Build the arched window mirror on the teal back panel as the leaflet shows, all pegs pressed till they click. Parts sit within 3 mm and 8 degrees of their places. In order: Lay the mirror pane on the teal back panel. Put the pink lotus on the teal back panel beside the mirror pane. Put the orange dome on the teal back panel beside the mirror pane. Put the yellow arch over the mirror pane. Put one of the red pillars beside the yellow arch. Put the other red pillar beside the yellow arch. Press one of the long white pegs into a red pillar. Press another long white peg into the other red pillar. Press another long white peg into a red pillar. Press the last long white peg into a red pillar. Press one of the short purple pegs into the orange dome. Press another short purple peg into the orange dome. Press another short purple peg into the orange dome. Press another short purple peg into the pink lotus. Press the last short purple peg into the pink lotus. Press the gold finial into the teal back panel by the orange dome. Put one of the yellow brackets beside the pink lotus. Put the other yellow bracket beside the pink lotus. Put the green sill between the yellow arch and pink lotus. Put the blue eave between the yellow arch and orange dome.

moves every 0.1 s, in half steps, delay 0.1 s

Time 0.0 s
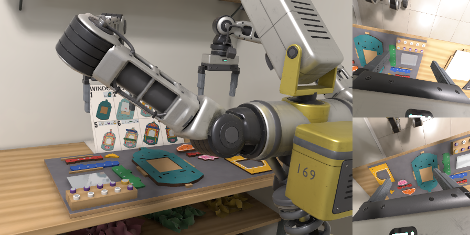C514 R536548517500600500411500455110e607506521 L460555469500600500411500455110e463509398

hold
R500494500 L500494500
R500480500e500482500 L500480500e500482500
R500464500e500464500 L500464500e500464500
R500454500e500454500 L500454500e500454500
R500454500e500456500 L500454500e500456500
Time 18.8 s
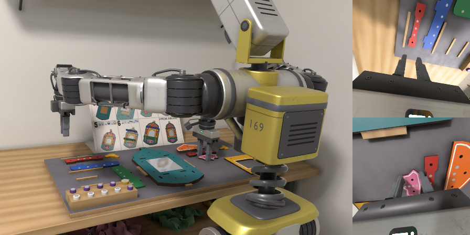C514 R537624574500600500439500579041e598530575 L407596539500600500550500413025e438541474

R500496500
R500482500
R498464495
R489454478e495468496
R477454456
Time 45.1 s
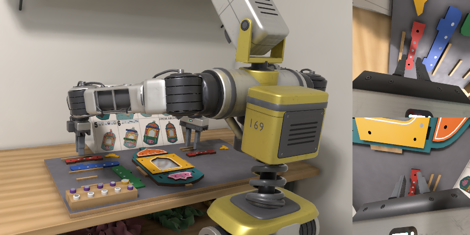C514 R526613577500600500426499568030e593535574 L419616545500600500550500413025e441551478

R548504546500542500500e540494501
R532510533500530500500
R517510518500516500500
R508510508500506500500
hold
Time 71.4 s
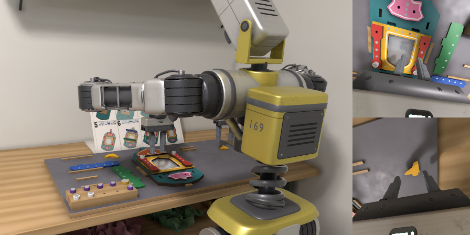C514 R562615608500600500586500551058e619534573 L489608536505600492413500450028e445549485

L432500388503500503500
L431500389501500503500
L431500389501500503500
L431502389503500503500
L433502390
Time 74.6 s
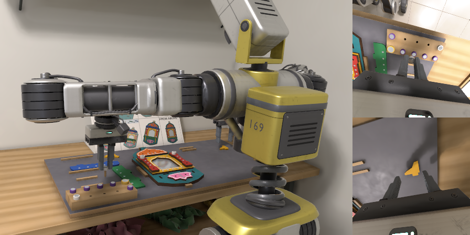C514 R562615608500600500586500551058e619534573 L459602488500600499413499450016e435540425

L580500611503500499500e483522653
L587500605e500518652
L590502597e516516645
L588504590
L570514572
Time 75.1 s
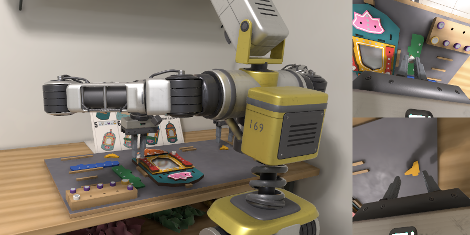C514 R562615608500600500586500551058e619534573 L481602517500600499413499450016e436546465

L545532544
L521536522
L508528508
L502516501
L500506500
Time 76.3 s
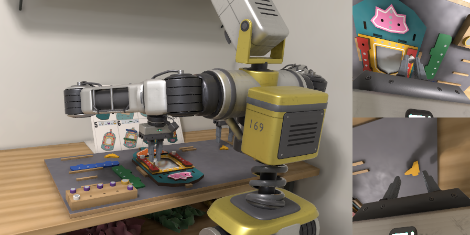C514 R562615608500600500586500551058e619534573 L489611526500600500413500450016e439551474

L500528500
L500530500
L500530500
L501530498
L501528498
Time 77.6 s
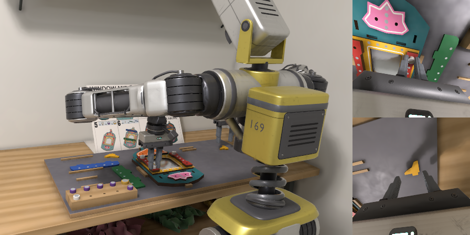C514 R562615608500600500586500551058e619534573 L489617526500600500413500450016e440554473

hold
hold
L500500500
L500486500e498486504
L498472506
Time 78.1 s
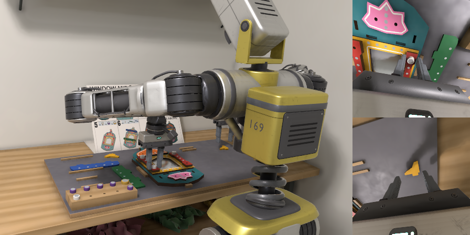C514 R562615608500600500586500551058e619534573 L489617525500600500413500450028e440554473

L488470525
L474478548500500500472
L459490574
L451498588
L457504578
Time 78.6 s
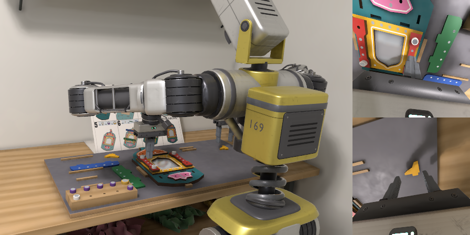C514 R562615608500600500586500551058e619534573 L481612540500600499413500450000e442550479

L469508554
L484512528
L494514510
L499514502
L500516500
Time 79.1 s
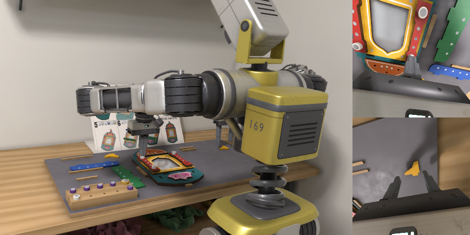C514 R562615608500600500586500551058e619534573 L477614547500600500413500450000e445551483

L501518498
L499524497
L498530499e502506501
L498534499
hold
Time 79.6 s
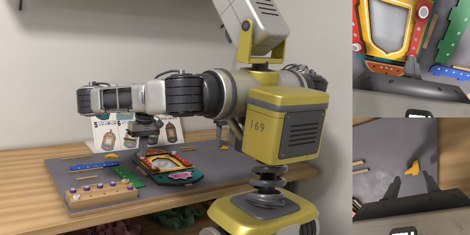C514 R562615608500600500586500551058e619534573 L477615547500600500413500450000e445552483

hold
hold
L498518499
L498502499
L497484497
L496468490
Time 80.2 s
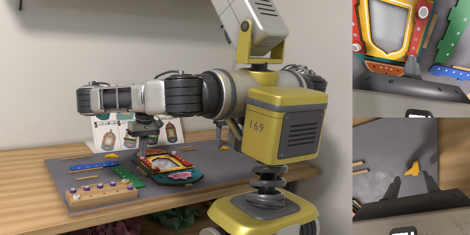C514 R562616608500600500586500551058e619534573 L477615547500600499413500450000e445551483

L486462466
L473472439500500500528
L457484411
L448494390
L445500380e463482374
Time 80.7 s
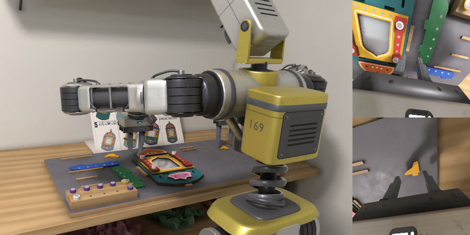C514 R562615608500600500586500551058e619534573 L470608532500600500413500450028e438548471

L446502378
L446500378
L446500378
L444500378
L444500380
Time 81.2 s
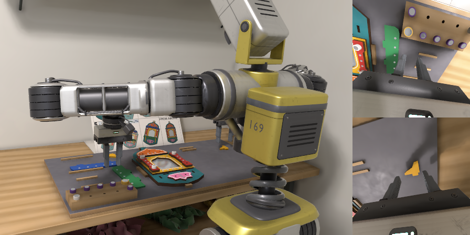C514 R562615608500600500586500551058e619534573 L454608496500600500413500450028e434542427

L444500380
L447500383
L453506394
L461514410
L474532442
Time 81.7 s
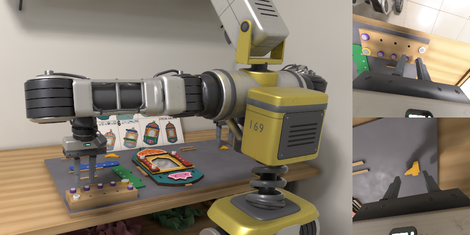C514 R562615608500600500586500551058e619534573 L442608469500600500413500450028e446534401

L485544472
L495540491
L498524499
L500510500
hold
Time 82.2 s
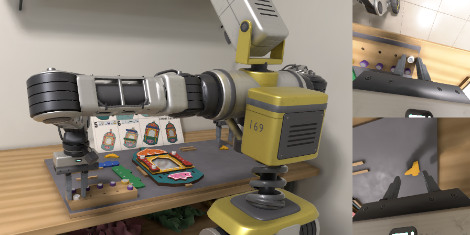C514 R562615608500600500586500551058e619534573 L439617463500600500413500450028e449532398

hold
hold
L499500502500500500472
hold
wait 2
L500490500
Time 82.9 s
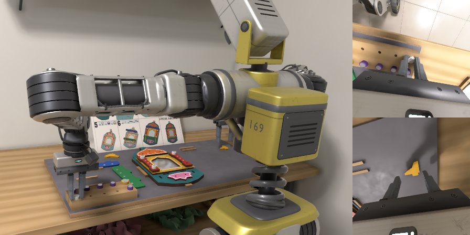C514 R562615608500600500586500551058e619534573 L439617463500600500413500450016e448532398

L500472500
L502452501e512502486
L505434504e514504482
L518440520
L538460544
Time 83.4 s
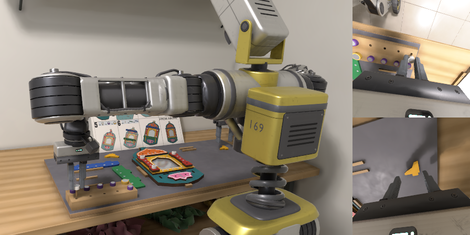C514 R562615608500600500586500551058e619534573 L440605464500600500413500450017e451533395

L561482568
L576494588
L585500598
L590502602
L591502600
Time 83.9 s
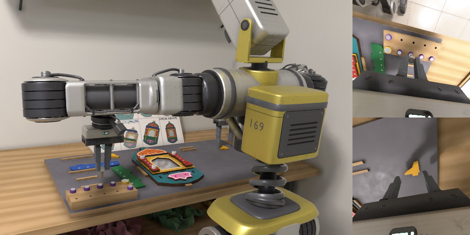C514 R562615608500600500586500551058e619534573 L458602485500600499413500450016e436539421

L592502598
L595500595
L598500594e509522657
L598500592
L599500590
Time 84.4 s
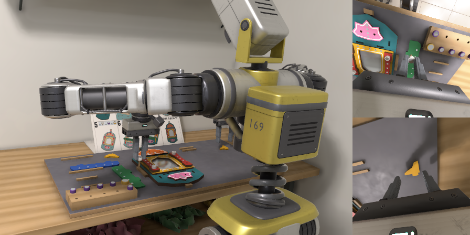C514 R562616608500600500586500551058e619534573 L483602511500600499413499450016e435546463

L602500589
L602502589
L599502586
L595502580e578502595
L576514563e565502568
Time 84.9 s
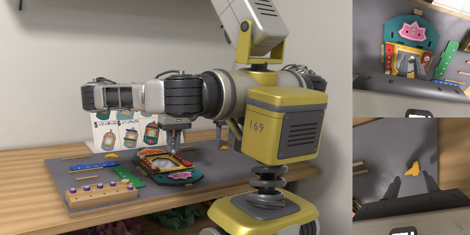C514 R562615608500600500586500551058e619534573 L510602535500600499413499450016e453549495

L547532539
L522538520
L508528508
L501516503
hold
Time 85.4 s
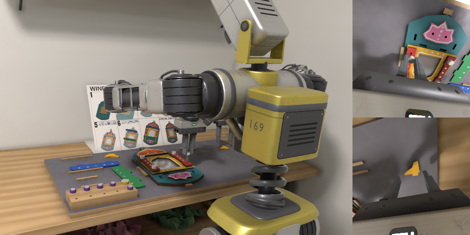C514 R562615608500600500586500551058e619534573 L519609543500600500413500450016e460553501

hold
hold
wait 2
L498510499
L499520497
L501526498
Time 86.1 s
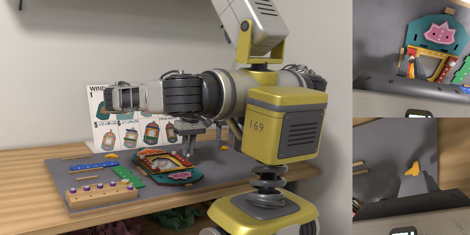C514 R562615608500600500586500551058e619534573 L519611543500600500413500450016e460554500

L500528500
L500530500
L500532500
L500534500
L499536497
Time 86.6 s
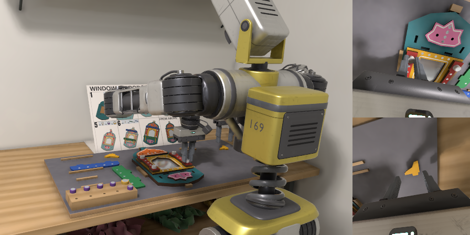C514 R562615608500600500586500551058e619534573 L519616543500600500413501450016e461556500

L499526497
hold
hold
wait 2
L499514497
L499506497500500500512
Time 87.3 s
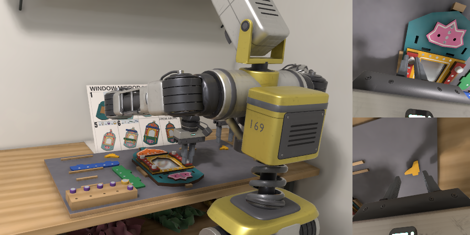C514 R562615608500600500586500551058e619534573 L519617543500600500413500450016e461557500

L499502497
hold
hold
hold
L500494500
L500486500
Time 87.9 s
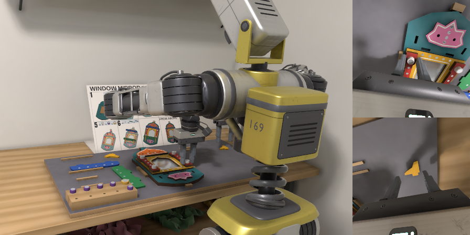C514 R562615608500600500586500551058e619534573 L519617542500600500413500450028e461557499

L500482500
L500486500498500499472
hold
L499496502
hold
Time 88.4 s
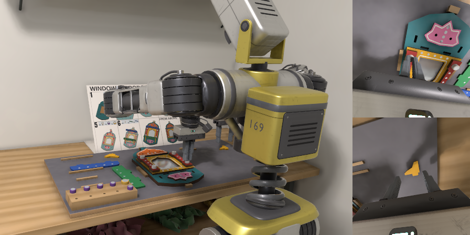C514 R562615608500600500586500551058e619534573 L519614542501600500413500450000e460556500

L500500500
L500506500
L500514500
L500520500
L501526498
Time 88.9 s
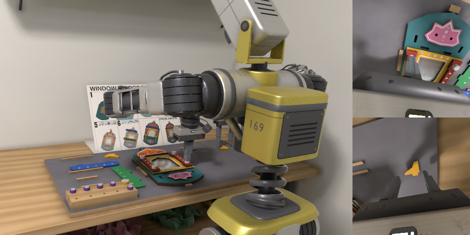C514 R562615608500600500586500551058e619534573 L519615543501600500413500450000e460556500

L501530498
L501532498
hold
L501534498
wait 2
L500518500
L501502498e499494502
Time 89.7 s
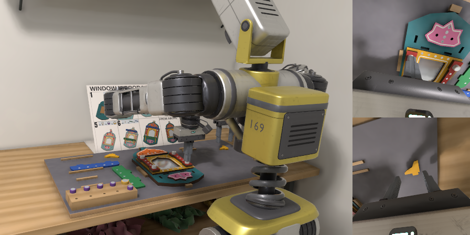C514 R562615608500600500586500551058e619534573 L519615543500600500413500450000e461556500

L499486497
L495470491500498500500
L478464474498496499500
L461470452495494496528
L443484427492490494500
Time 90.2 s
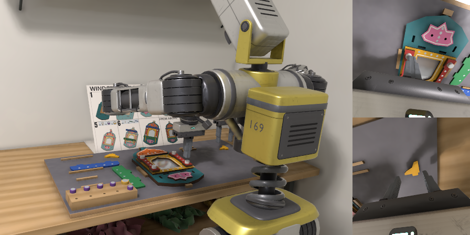C514 R562615608500600500586500551058e619534573 L516609539501600498414500449000e455553496

L430494406490488494500
L423500397490488494500e425496393
L423500397490488492500e433488384
L423500397489488491500
L423500397488488493500
